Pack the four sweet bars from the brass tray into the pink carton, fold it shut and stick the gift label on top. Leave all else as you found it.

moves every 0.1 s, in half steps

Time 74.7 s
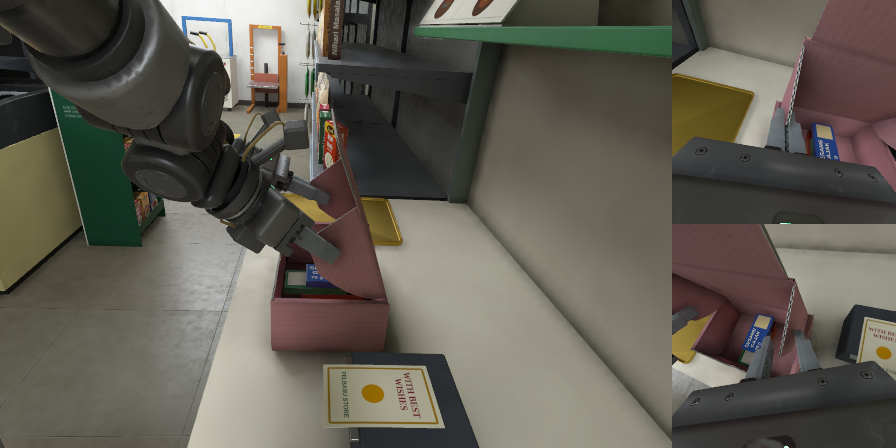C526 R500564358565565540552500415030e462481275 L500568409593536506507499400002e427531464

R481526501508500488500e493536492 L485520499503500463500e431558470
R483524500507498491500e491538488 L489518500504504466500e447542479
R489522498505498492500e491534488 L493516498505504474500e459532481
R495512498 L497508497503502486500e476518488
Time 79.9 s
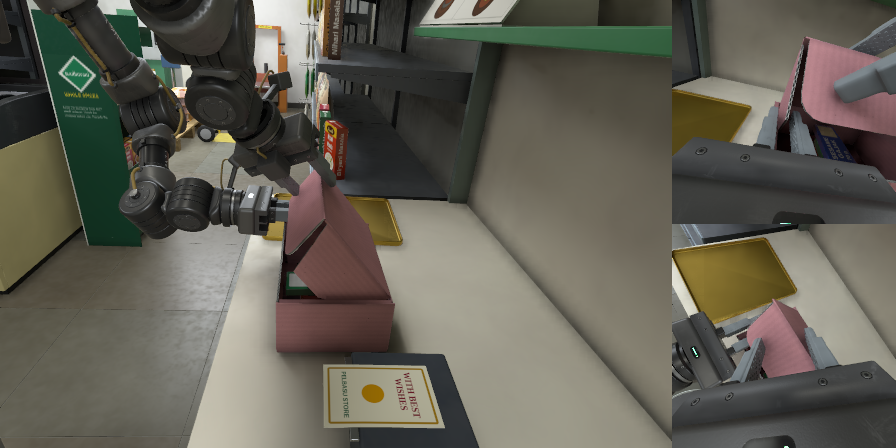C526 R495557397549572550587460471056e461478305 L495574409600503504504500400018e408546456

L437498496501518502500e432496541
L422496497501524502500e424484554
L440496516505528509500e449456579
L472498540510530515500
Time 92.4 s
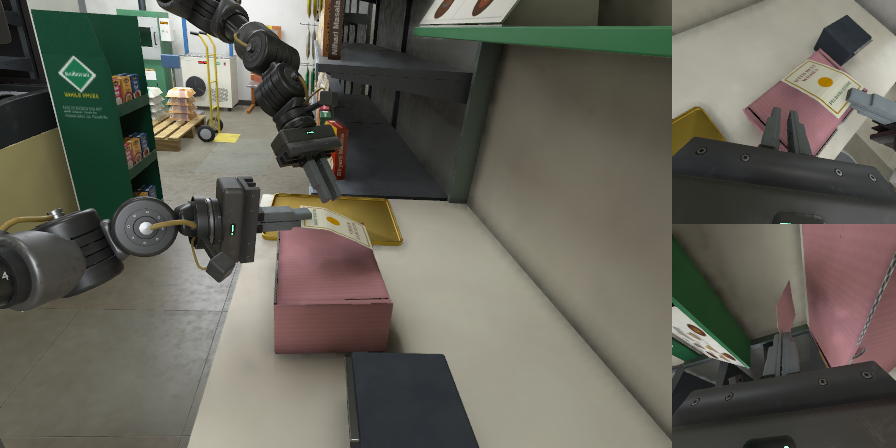C526 R493563382589510544489599499000e411550293 L502566405547570447425500434011e433494488

R497530499498498511500 L501500497
R495540498496500518500 L505504485
R493542498496500525500 L513510467
R492540496496498529500 L522518445
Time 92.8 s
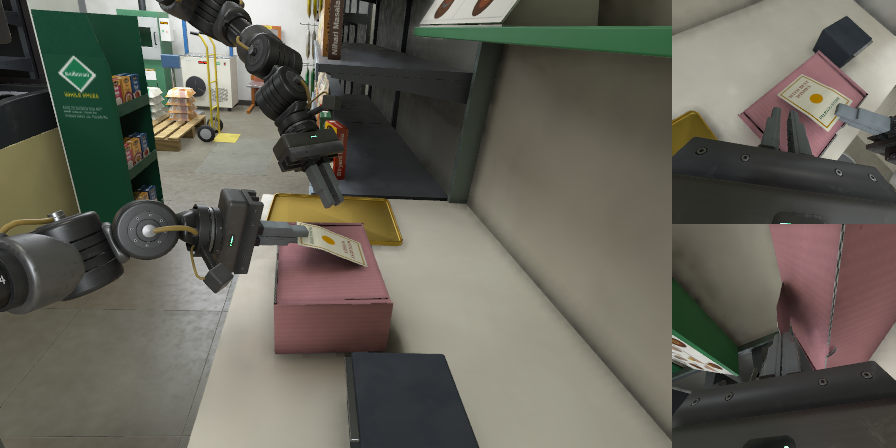C526 R492572382587524544475597497000e410551292 L504567400547570447425500434011e435495485

R494532496496498529500 L529524425
R495522498498500522500 L532528420502500499500
R496514500498500518500 L529530425
R496508500 L518534452
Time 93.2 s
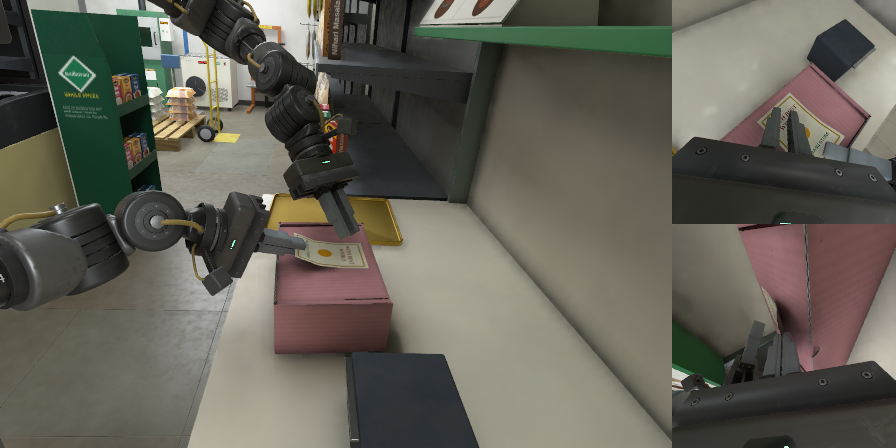C526 R491576381582538544460592495000e410551291 L510573384547571447425500434011e445503473

L506536481
L499530498500500500500
L500520500
hold
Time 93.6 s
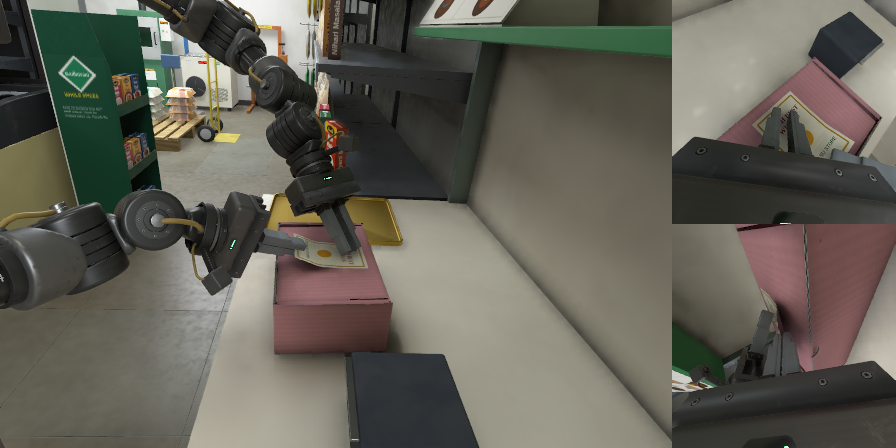C526 R491576381581538544460591495000e410551291 L511578384547571447425500434011e445506470

hold
R500494500500500500514 L500506500
R496490501
R482490498
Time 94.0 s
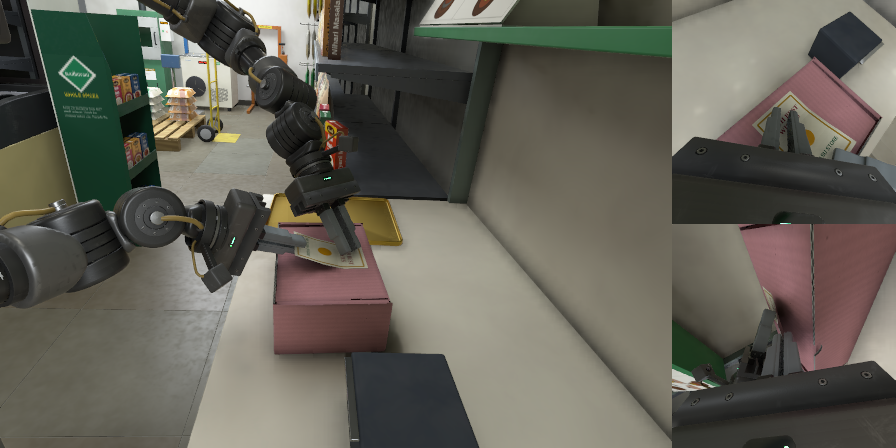C526 R491575381582538544460592495010e411550291 L510578383547570447425500434011e445506470

R464494496e488506490
R450496493e480510486
R443492491
R443484479
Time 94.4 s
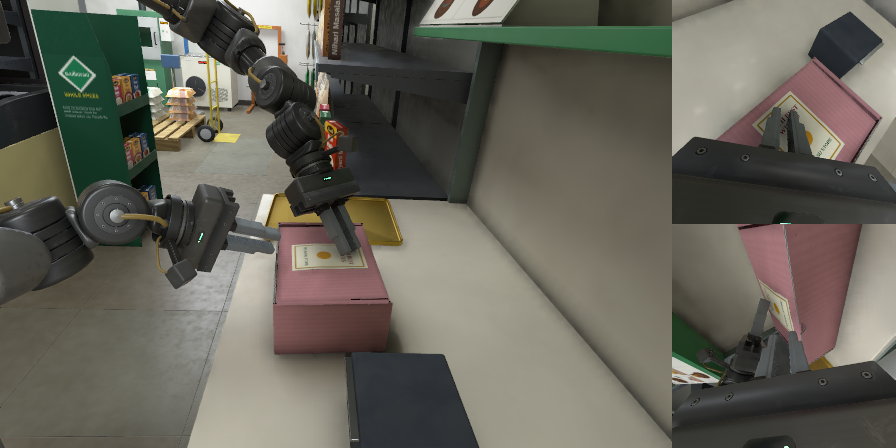C526 R480573380581538544460591495014e406553288 L510578383547570447425500434011e445507470

R450472463 L500504500
R459460443 L500492500
R470450426500500500540 L493480498
R481448415500500500540 L473478495
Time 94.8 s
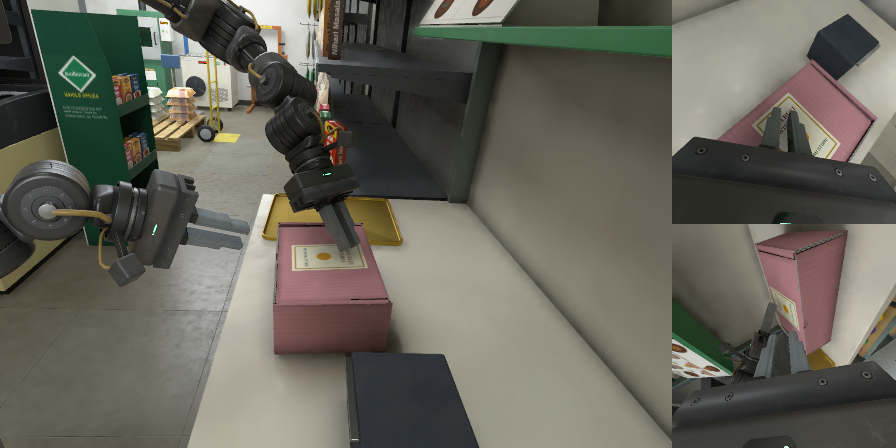C526 R471564367581539544459591495023e401554277 L510576383547571447425500434011e445506470

R489450408500502500540e499490417 L449490496
R495458408500502500530 L451504495
R500464415 L469514497
R504474432 L489518498
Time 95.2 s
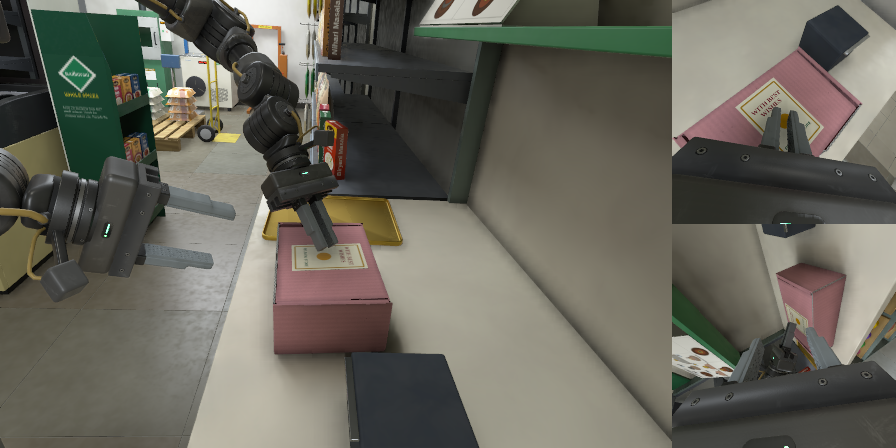C526 R470556348581539543459591495060e401552260 L501577383547571447425500434011e442506473

R505482451 L497522499
R504490475
hold
L496492501
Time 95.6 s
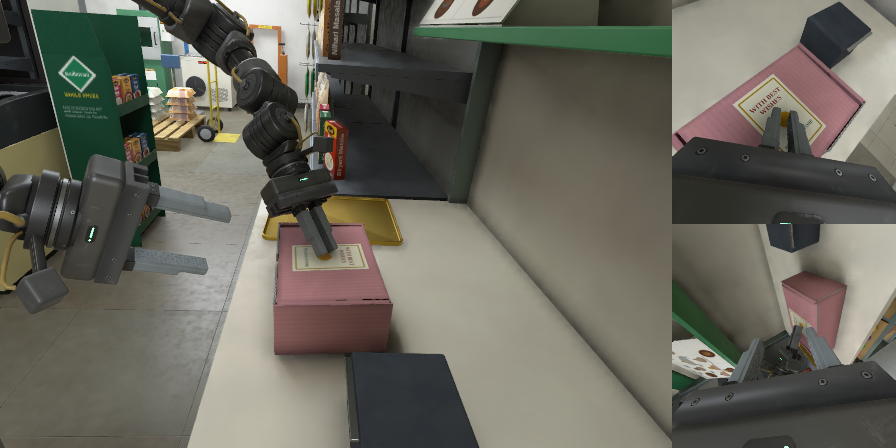C526 R470554344581539543459591495060e401550253 L501579382547570447425500434011e442508473

L492480501
R500500500 L475478496
L455490493
L456502495
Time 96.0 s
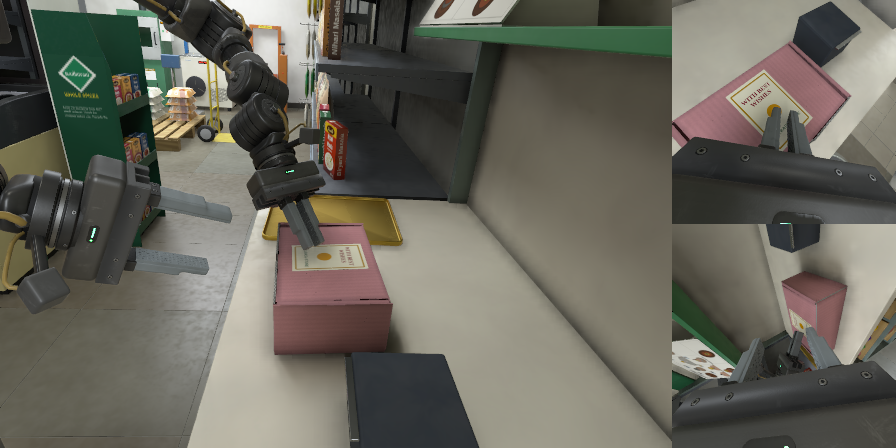C526 R471554344581539543459591495060e401550254 L496576382547571447425500434011e440507475

L471512498
L487520499
L497522499
L500514500
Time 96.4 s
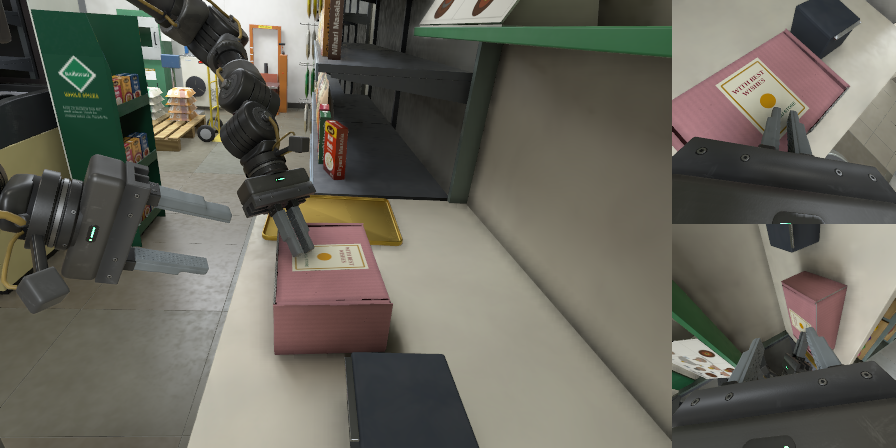C526 R470554344581539543459591495060e401550254 L492579382547571447425500434011e438509475

hold
hold
hold
L498486501
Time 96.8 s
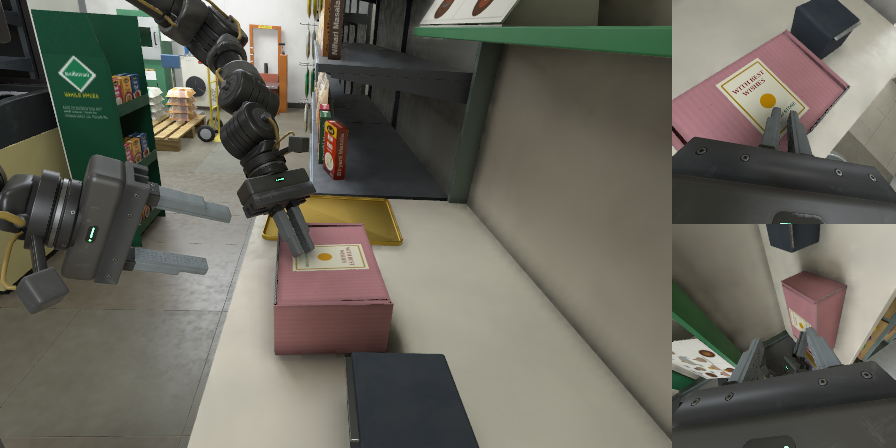C526 R470554344581539543459591495060e401550254 L492579382547570447425500434011e438509475

L497466503501500502540
L494440513500496500540e504460522
L483430530500492500540
L472432557500484500540
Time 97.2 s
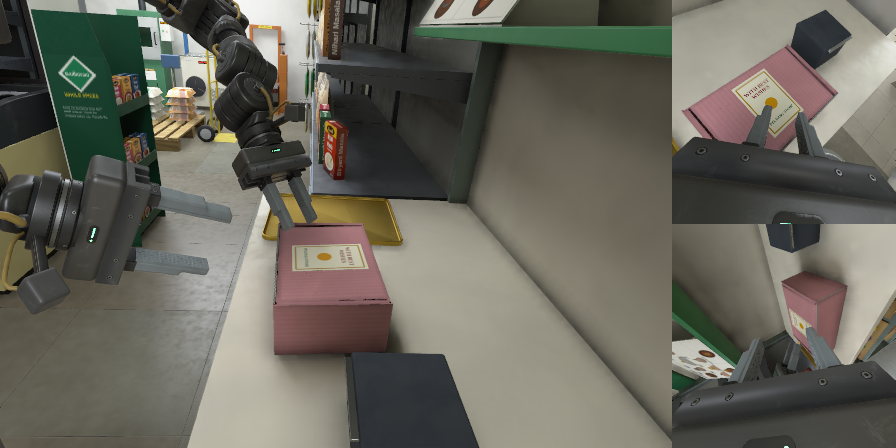C526 R471554344581539543459591495060e401550254 L490567386549571449428500431041e438502480

L462444576500478500500
L459450584500474500500
L462454581500476500500
L469464561500482500500
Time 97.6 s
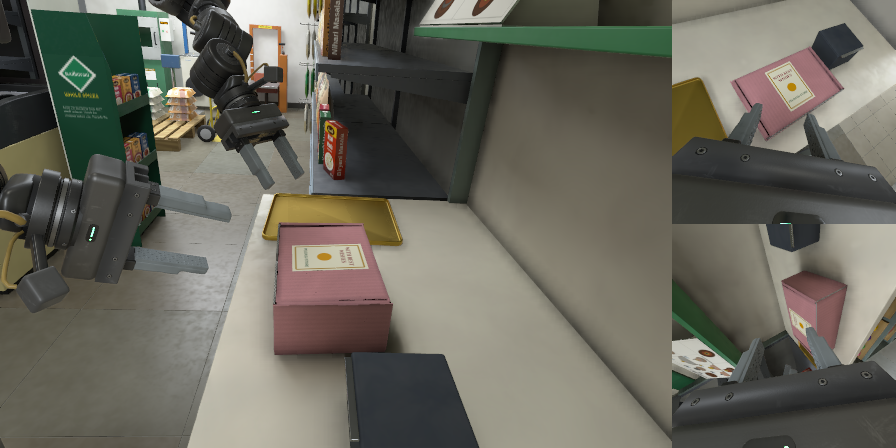C526 R470554344581539543459591495060e401550254 L482556403557571458441500419059e426493492

L481476539500488500500
L493488520500494500500
L498496507
hold
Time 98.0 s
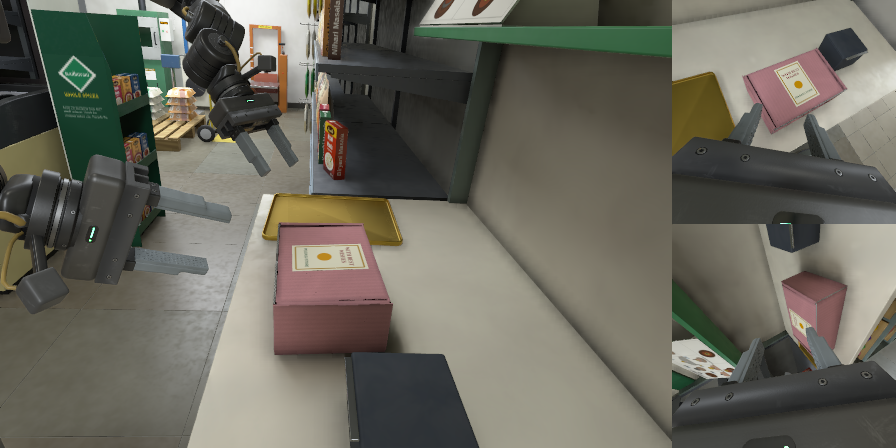C526 R470554344581539543459591495060e401550254 L480554407559571460444500417059e421489496

hold
hold
hold
hold
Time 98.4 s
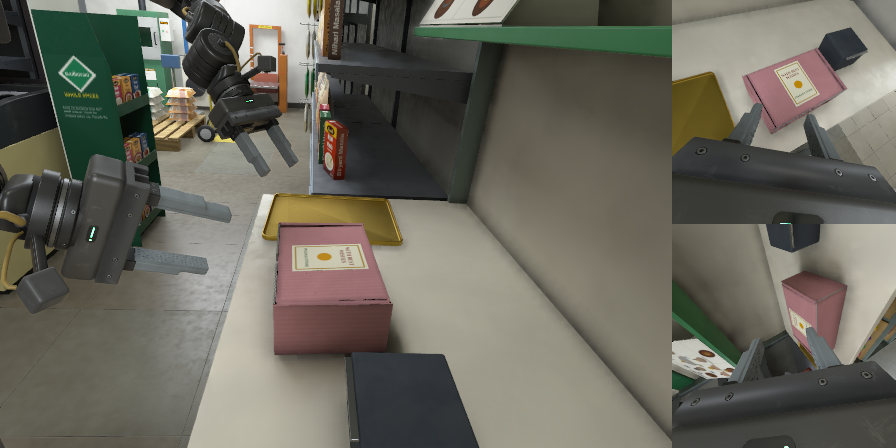C526 R470554344581539543459591495060e401550254 L480554407559571460444500417059e421489496

hold
hold
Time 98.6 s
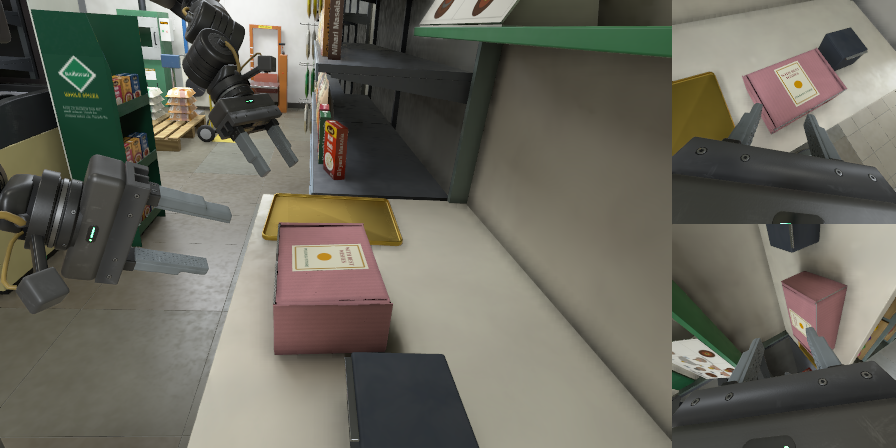C526 R470554344581539543459591495060e401550254 L480554407559571460444500417059e421489496

hold
L500500500
done
